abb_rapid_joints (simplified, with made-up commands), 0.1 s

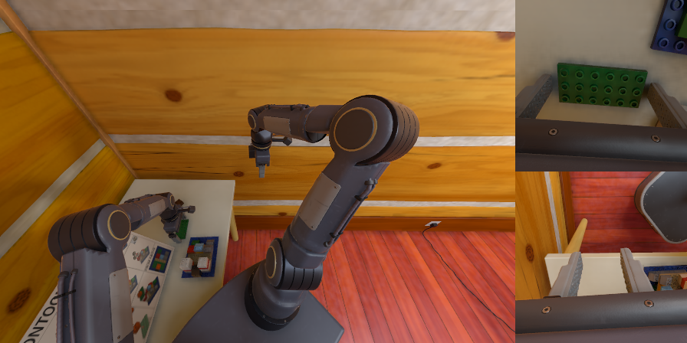R joints 40 3 22 104 -22 68 -61, 363 -380 1034, 0 0 -100, -78 63 0, 43. L joints -30 74 -13 71 -8 44 85, 531 -31 753, 0 0 -100, -80 60 0, 110. Torso joints 511. Base. Camera 32 -56 1524, 50 -46 -73, -68 -74 0
T_ROB_R: MoveAbsJ [39.6,3.3,22.3,104.1,-21.9,68.1,-61.3], v10, fine, tool0;
T_ROB_R: g_MoveTo 43.2;
T_ROB_L: MoveAbsJ [-29.5,74.4,-13.0,70.9,-8.5,43.8,85.0], v10, fine, tool0;
T_ROB_L: g_MoveTo 110.0;
Set_torso [510.5];
Set_base [0.0,0.0,0.0];

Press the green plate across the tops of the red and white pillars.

T_ROB_L: MoveAbsJ [-29.5,74.4,-13.0,71.0,-8.5,43.6,85.0], v10, fine, tool0;
